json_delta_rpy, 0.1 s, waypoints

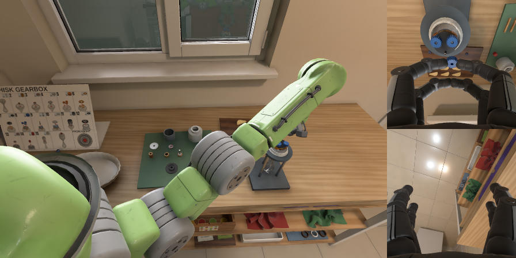R 474 -427 185, 0 0 -100, 64 77 0, 126, tips 18 -74 147, 18 74 147, -18 74 147, -18 -74 147. L 639 -12 233, 22 13 -97, -46 89 1, 11, tips 18 14 131, 18 -13 131, -18 -6 130, -18 6 130. Base. Head 28 46. Camera 106 35 703, 61 33 -72, 47 -88 0

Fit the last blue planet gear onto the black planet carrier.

{"right": {"position": {"x": -0.2, "y": 0.7, "z": 0.2}}, "left": {"position": {"x": 5.1, "y": -12.1, "z": -1.6}, "rotation": {"roll": -0.3, "pitch": -0.4, "yaw": -0.1}, "grip": 0.00, "thumb": {"thumb_x": 0.1, "thumb_y": -5.4, "thumb_z": -2.9}, "index": {"index_x": 0.0, "index_y": 9.0, "index_z": -4.0}, "middle": {"middle_x": 0.0, "middle_y": 6.0, "middle_z": -2.9}, "ring": {"ring_x": 0.0, "ring_y": -5.9, "ring_z": -2.9}}, "base": {"forward": 0.6, "left": -0.5, "turn_left": 0.0}, "head": {"pan": -0.2, "tilt": 0.0}}
